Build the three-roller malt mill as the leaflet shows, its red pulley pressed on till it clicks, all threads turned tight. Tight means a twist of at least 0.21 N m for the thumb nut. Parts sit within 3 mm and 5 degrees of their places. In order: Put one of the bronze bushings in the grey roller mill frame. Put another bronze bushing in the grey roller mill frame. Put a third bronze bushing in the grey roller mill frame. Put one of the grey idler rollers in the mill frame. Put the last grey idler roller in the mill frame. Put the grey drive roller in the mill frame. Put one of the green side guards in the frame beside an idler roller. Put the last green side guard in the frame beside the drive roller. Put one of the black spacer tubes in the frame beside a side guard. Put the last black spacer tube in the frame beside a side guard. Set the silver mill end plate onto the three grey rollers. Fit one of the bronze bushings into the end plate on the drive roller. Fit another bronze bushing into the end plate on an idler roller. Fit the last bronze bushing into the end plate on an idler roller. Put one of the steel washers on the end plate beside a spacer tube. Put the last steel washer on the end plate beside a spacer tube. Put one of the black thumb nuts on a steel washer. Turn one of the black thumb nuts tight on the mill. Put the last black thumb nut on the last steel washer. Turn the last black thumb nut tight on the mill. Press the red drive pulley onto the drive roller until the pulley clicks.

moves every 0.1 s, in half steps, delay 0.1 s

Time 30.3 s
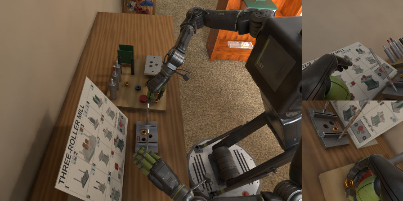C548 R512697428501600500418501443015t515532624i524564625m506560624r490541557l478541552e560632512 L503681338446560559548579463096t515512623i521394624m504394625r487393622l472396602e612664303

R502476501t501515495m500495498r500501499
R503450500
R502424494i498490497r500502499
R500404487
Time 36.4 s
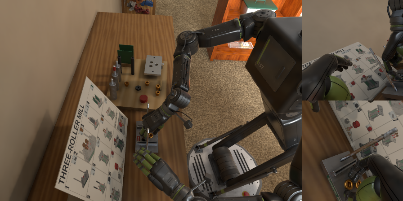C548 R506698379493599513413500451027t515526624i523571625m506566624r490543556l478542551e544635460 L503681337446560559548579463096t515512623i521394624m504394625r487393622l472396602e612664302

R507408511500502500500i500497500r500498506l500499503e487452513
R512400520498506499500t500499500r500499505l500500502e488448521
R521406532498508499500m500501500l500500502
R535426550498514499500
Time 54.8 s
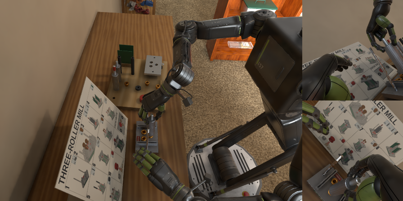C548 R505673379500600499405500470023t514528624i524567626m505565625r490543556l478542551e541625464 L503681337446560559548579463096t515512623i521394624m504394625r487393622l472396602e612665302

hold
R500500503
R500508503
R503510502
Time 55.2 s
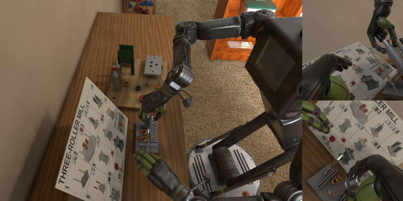C548 R505674379500600499405500470023t514528624i524567626m505565625r490543556l478542551e541626464 L503681337446560559548579463096t515512623i521394624m504394625r487393622l472396602e612665302

R503510502t501520493i498487496m500491496
Rt500507498i499496499m500497499
Rt500499500i500501500m500501500
Rt500497500i500504500m500503500
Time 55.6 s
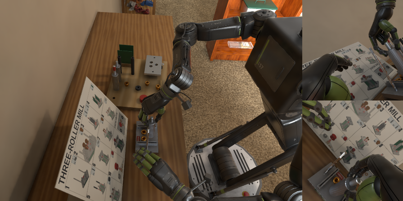C548 R505676379500600499405500469024t514527624i524567626m505565625r490543556l478542551e542628464 L503681337446560559548579463096t515512623i521394624m504394625r487393622l472396602e612665302

Rt500496500i500505500m500505500
Rt501493500i500507500m500508500r500500503l501498504
Rt501495500i500503500m501506500r500499504l500499503
Rt501498500m501503500r500498507l501498506
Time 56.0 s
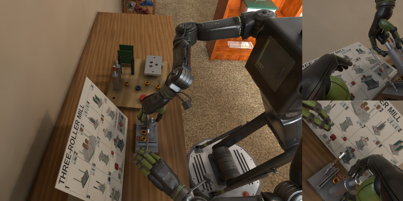C548 R505676379500600499405500470037t514521624i524574626m505572625r490542558l478541553e541627464 L503681337446560559548579463096t515512623i521394624m504394625r487393622l472396602e612665302

Rr500499504l500499503
R503500502r499501503l500500503
Rr500500502l500500502
Rr500500502
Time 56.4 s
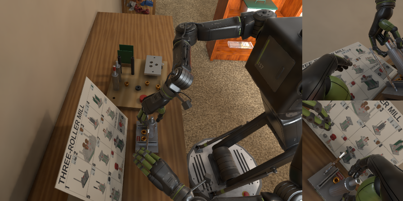C548 R505676379500600499405500470038t515520624i524574626m506574625r490542563l478540557e542627464 L503681337446560559548579463096t515512623i521394624m504394625r487393622l472396602e612665302

hold
Rr500499501l501500501
Rr500499501
R500498503
Rr500500501
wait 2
R502476504
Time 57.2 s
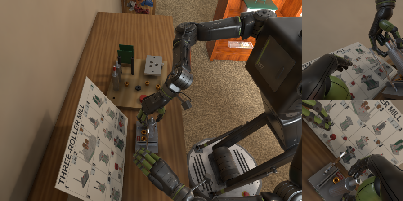C548 R505677379500600499405500470038t515520624i524574626m506574625r490540566l479539559e542628464 L503681337446560559548579463096t515512623i521394624m504394625r487393622l472396602e612665302

R499452507t500496500i500504500m500504500
R490438525500498500500
R478438551500496500500e497464543
R467452575500492500500e503470568
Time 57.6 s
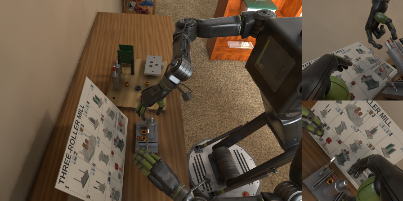C548 R503667383500600499405500469045t515517624i524577626m506577625r490540566l479539559e541624466 L503681337446560559548580464096t515512623i521394624m504394625r487393622l472396602e612665302

R459468589500490500500
R458480594500490500500
R458486594500492500500
R458488594500492500500
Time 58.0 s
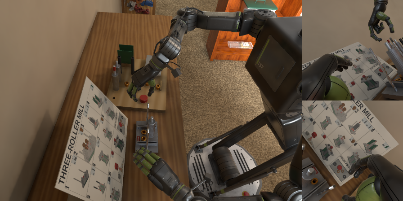C548 R494661402500600500407500462046t515517624i524577626m506578625r490540566l479539559e542619482 L503681338446560559548579463096t515512623i521394624m504394625r487393622l472396602e612664302

R456488595500490500500
R456488595500490500500e521490554
R456488595500492500500e518488545
R456488595500492500500e519492540
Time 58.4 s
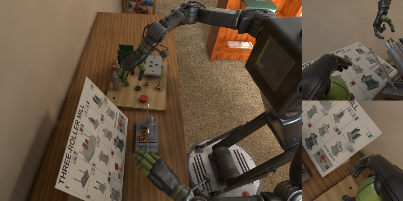C548 R484658423500600500410500456046t515517624i524577626m506578625r490540566l479539559e547618496 L503681337446560559549579463096t515512623i521394624m504394625r487393622l472396602e612665302

R456488595502490501500
R458490594502490501500
R456490592500490500500
R458498594500490500500
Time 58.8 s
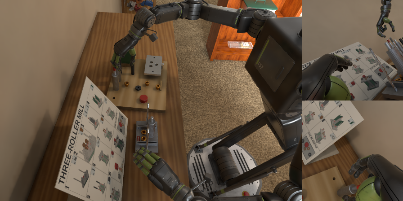C548 R473656443500600500414500449046t515517624i524577626m506578625r490540566l479539559e551617504 L503681338446560559548579463096t515512623i521394624m504394625r487393622l472396602e612665302

R459508592500492500500
R462530582502492501500
R470548565502492501500
R483552538
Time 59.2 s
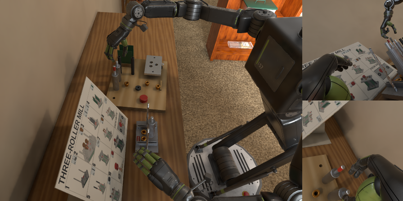C548 R464661462500600500417500444046t515517624i524577626m506578625r490540566l479539559e552619506 L503681338446560559548579463096t515512623i521394624m504394625r487393622l472396602e612665302

R496544515
R502524501
hold
hold
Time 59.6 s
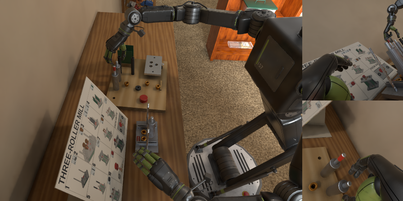C548 R462669465500600500418501443046t515517624i524577626m506578625r490540566l479539559e552623505 L503681338446560559548579463096t515512623i521394624m504394625r487393622l472396602e612665302

hold
hold
hold
R502496497
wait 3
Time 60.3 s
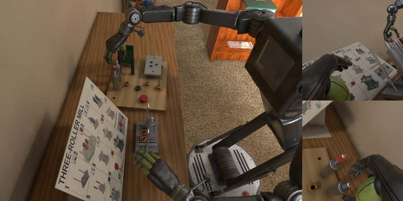C548 R462669465500600500418500443046t515517624i524577626m506578625r490540566l479539559e552623504 L503681338446560559548579463096t515512623i521394624m504394625r487393622l472396602e612665302

R503518500e498502496
R504538501t500507500i500493500m500494500
R504540501t500513500i500487500m500488500
R503528500i500487500m500488500
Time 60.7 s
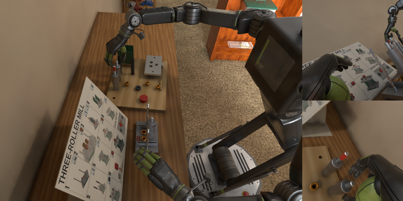C548 R462673465500600501418501443044t515518624i524576626m506576625r490540566l479539559e552624504 L503681338446560559548579463096t515512623i521394624m504394625r487393622l472396602e612665302

R503514500t500509500i500493500m500493500
Rt500499500i499498499m500500499
Rt501513496i498492497m500495497r500500499l500500499
Rt503527490i498485495m499488495r500500497l500500497
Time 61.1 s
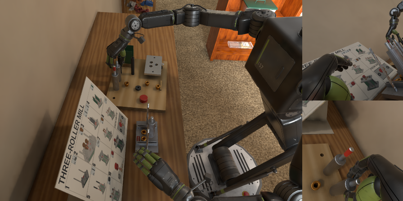C548 R462677465500600500418500443026t515526625i524567626m506567626r490540566l479539559e552626504 L503681338446560559548579463096t515512623i521394624m504394625r487393622l472396602e612665302

Rt504536484i497480493m499483493
Rt504534485r500500497
Rt504534485i497480493r500500497l501501498
Rl501501498
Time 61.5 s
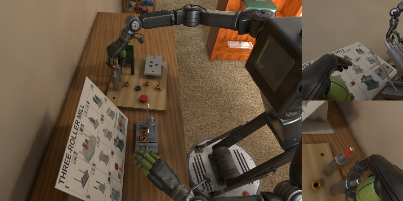C548 R462677465500600500418500443023t515528624i524566625m505566624r490540563l479539556e552626504 L503681338446560559548579463096t515512623i521394624m504394625r487393622l472396602e612665302

Rr500500497l501501498
Rr500500497l500500498
R503496500t504533486m500484494l500500498
R503482500t504532487i496481494r500501497l500500498
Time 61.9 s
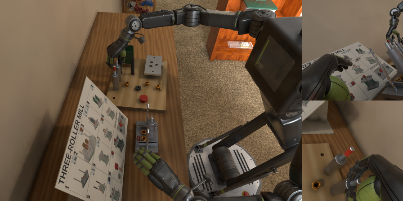C548 R462677465500600500418500443022t515529624i525566625m505566624r490540559l479540554e552626504 L503681338446560559548579463096t515512623i521394624m504394625r487393622l472396602e612665302

R503464500
R506436492
R516416482t503530488i498482494m500485494r499501499l500501499
R536414460t503529489m500486495
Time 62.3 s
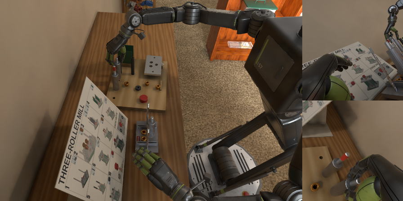C548 R463669464500600500418501443023t515528624i524566626m505566625r490541557l479541552e553624505 L502681338446560559549579463096t515512623i521394624m504394625r487393622l472396602e612665302

R556428437500498500500t503528489i498483494r499501499
R566444425t503527490i497484495m500487495r500501499e507478513
R566454422t503525491i497485495e504476508
R565456419500498500500i497486496m500488495
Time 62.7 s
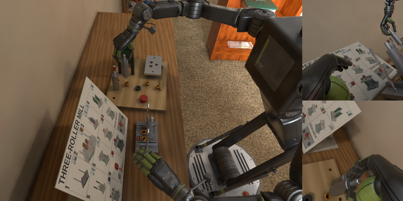C548 R475656450500600501419500442022t514528624i525565626m505566625r490542556l478542551e555618509 L503681338446560559548579463096t515512623i521394624m504394625r487393622l472396602e612664302

R567458417t503524492r500501500
R562456414498498499500t503523492
R555456413i497487495m501489495
R548456408500498500500t503522493
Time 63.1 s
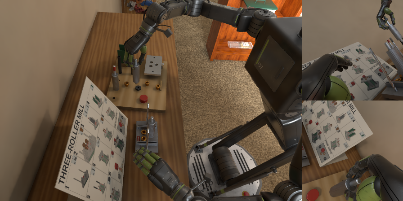C548 R489648432500600500419500441023t514528624i525565626m505566625r490543556l478542551e553615508 L503681338446560559548579463096t515512623i521394624m504394625r487393622l472396602e612665302

R541452405500498500500m500490496
R531452405498498499500t503524492m500489496e466472433
R520452402t503526491i497486496e468470427
R512456400500498500500t503528490i497485495m500487495e469472415
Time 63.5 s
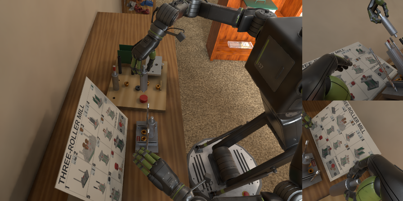C548 R496639411501600500420500440023t514527624i525565625m506566625r490543556l478542551e547610496 L502681338446560559548579463096t515512623i521394624m504394625r487393622l472396602e612665302

R506466398500496500500t504529489e472476405
R504494404t504528490e481488414
R502526416t504527490
R500558447
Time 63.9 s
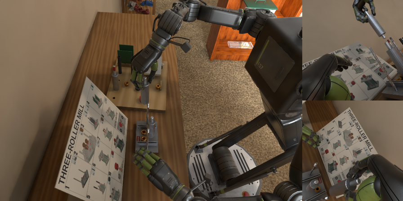C548 R497636389501600500421501439023t515528624i525565626m506566625r490543556l478542551e541605477 L503681337446560559549579464096t515512623i521394624m504394625r487393622l472396602e612665302

R502578478
R501580498t503526491m500488495
R502570504
R503564502
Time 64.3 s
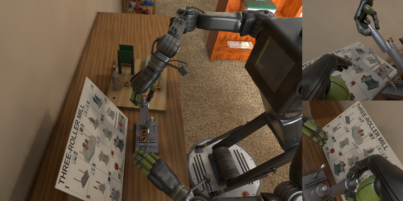C548 R497653384501600500421501439023t515528624i525565626m506566625r490543556l478542551e540613471 L502681337446560559549579463096t515512623i521394624m504394625r487393622l472396602e612665302

R503562502e503532500
R503554502e503526500
R502544504t503525491i497486495e503522500
R502522504e501514496
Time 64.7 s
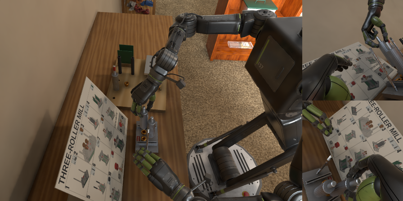C548 R497668384501600500421501439023t515527624i525565626m507566625r490543556l478542551e541621472 L503681337446560559548579463096t515512623i521394624m504394625r487393622l472396602e612664302

Re500500497
R503492502
Rm499488495
hold
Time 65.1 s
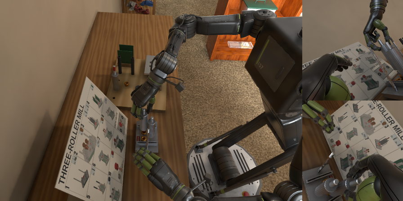C548 R497670384501600500421500439023t515527624i525565625m507566625r490543556l478542551e541622472 L503681337446560559548579463096t515512623i521394624m504394625r487393622l472396602e612665302

R502494501
R503496500499500502500
R507498498
R508498499500500503500t503526490
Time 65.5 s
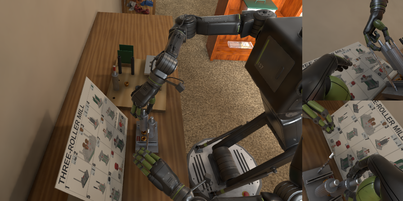C548 R497670383500600499421500439023t515527624i525565625m506566625r490543556l478542551e541623472 L503681337446560559549579463096t515512623i521394624m504394625r487393622l472396602e612665302

R506500502
R503502502499500502500
R503506502
R502504501t503527491i497485495m500487495
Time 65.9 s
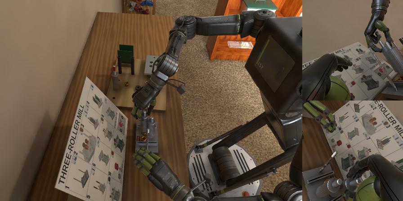C548 R498672383499600499421499439023t515528624i525565625m506566625r490543556l478542551e541624472 L503681337446560559548579463096t515512623i521394624m504394625r487393622l472396602e612665302

Rt503527490
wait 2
Rt503526491m500488495
hold
R504492505
hold
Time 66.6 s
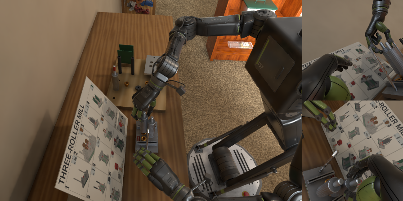C548 R498673383499600499421499439023t515528624i525565625m506566625r490543556l478542551e541624472 L503681337446560559548579463096t515512623i521394624m504394625r487393622l472396602e612665302

hold
Rt503525491i497486495
hold
R502496504
R503500502
R503504502t503526490i497485495
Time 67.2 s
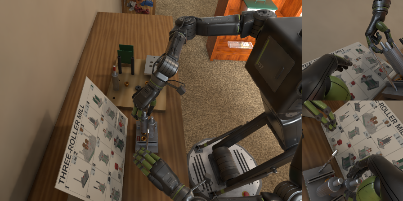C548 R498673383499600499421499439023t515528624i524565625m506566625r490543556l478542551e541624473 L503681337446560559548579463096t515512623i521394624m504394625r487393622l472396602e612665302

R503506502
R503508502t502520494i498489497m500490496
Rt501507499i499496499m500497499
R502496501t500499500i500501500m500501500
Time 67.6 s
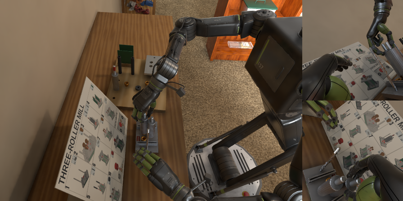C548 R498676383499600499421499439023t515528624i524565626m506566625r490543556l478542551e542626473 L503681337446560559548579463096t515512623i521394624m504394625r487393622l472396602e612665302

Rt500497500i500503500m500503500
Rt500496500i500505500m500505500
Rt500494500i500508500m500508500r500498503l500500503
R502500504i499505500m500504500r500497504l500499503
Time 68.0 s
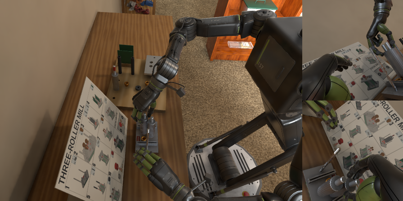C548 R498675383499600499421498439030t515524624i525568626m506569625r490543556l478542551e542626472 L503681337446560559548579463096t515512623i521394624m504394625r487393622l472396602e612665302

Rt500498500r500498507l501497504
Rl501498505
Rr500499503l500500503
Rr500500502l500500503
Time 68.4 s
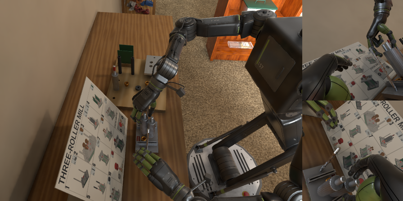C548 R498676383499600499421499439038t515520624i524573626m506573625r490540563l479539556e542626472 L503681337446560559548579463096t515512623i521394624m504394625r487393622l472396602e612665302

Rr500500502
hold
Rr500500502l500500501
Rr500500501
R503484502
R503460502
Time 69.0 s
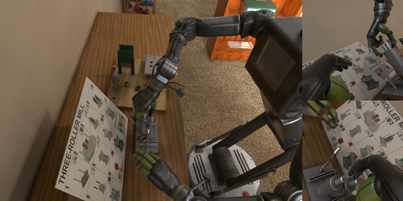C548 R498676383499600499421499439038t515520624i524573626m506573625r490540566l478539559e542626472 L503681337446560559548579463096t515512623i521394624m504394625r487393622l472396602e612665302

R497434510500502500500t500496500i500504500m500504500
R489414524500510500500
R478418544500520500500e498452522
R469442567500530500500
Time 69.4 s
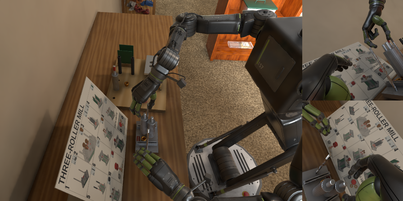C548 R497663386499600499419499442044t515517624i524576626m506576625r490540566l478539559e541620474 L503681337446560559548579463096t515512623i521394624m504394625r487393622l472396602e612665302

R459466582500536500500
R456482582500536500500
R456490582501536498500
R457494581501538498500
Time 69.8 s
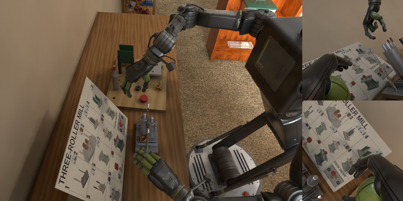C548 R488654401499600500407499464046t515516624i524577626m506577625r490540566l478539559e542615481 L503681337446560559548579463096t515512623i521394624m504394625r487393622l472396602e612664302

R458496584500538500500e508492526
R458498584500536500500
R458500584500536500500
R458502584500538500500
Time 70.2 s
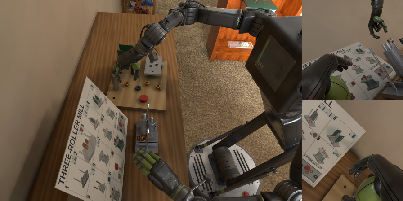C548 R478654419499600500400499491046t515516624i524577626m506577625r490540566l478539559e543613487 L503681337446560559548580463096t515512623i521394624m504394625r487393622l472396602e612664303

R457504581500538500500
R457510581503538500500
R462524579503536500500e498506496
R462544575500532500500e500512497
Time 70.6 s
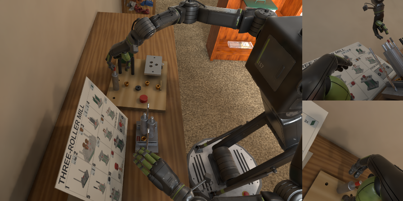C548 R468655437500600500402500520046t515516624i524577626m506577625r490540566l478539559e544614489 L503681338446560559548579463096t515512623i521394624m504394625r487393622l472396602e612664303

R471554556499524502500
R488554529502512501500
R499538507502504501500
R503514500
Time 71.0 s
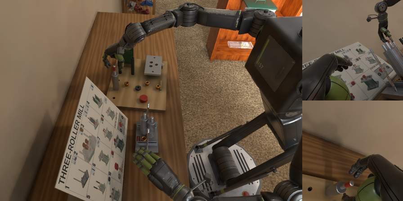C548 R461667449501600500407500538046t515516624i524577626m506577625r490540566l478539559e544618489 L503681338446560559549579463096t515512623i521394624m504394625r487393622l472396602e612664302

hold
R503498500
hold
hold
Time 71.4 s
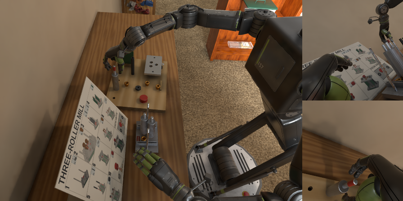C548 R461669449500600501408500538046t515516624i524577626m506577625r490540566l478539559e544619489 L503681337446560559548579463096t515512623i521394624m504394625r487393622l472396602e612664302

hold
R500498500
hold
R503498500
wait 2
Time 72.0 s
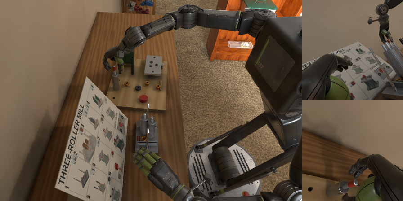C548 R461669449500600501407500538046t515516624i524577626m506577625r490540566l478539559e544619488 L503681338446560559548579463096t515512623i521394624m504394625r487393622l472396602e612664302

R504518501
R503536500498500499500t500507500i500493500m500494500
R503538500t500513500i500487500m500488500
R502528501t500513500i500487500m500488500
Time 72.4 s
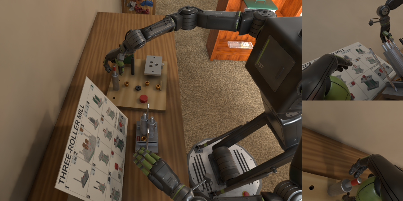C548 R461673448500600500407500538044t515517624i524576626m506576625r490540566l478539559e544621488 L503681338446560559548579463096t515512623i521394624m504394625r487393622l472396602e612664302

R502514501t500503499i500497499m500498499
R504504501t501512496i499494497m500495497r500500498l501500499
Rt503527490i498488495m500489494r500500497l501500497
Rt504534486i498482494m500484493
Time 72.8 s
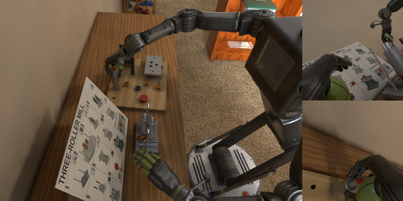C548 R461677448501600500407500538026t515527624i524567625m506568625r490540566l478539559e544623488 L503681338446560559548579463096t515512623i521394624m504394625r487393622l472396602e612664302

Rt504532487r500500497l501500497
Rt505532487i497482495m499483494r500500497l501500498
Rl501500498
Ri497482494r500500497l500500498
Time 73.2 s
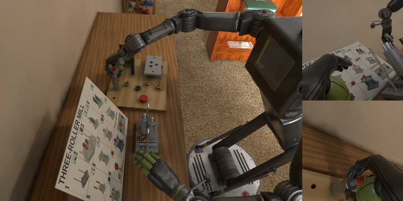C548 R461677448501600500407500538023t515529623i525566625m506568624r490540562l479539556e545623488 L503681338446560559548579463096t515512623i521394624m504394625r487393622l472396602e612664302

Rt505533486l500500498
hold
R502496501t504533486r500501498l500501498
R502484501
R503468500
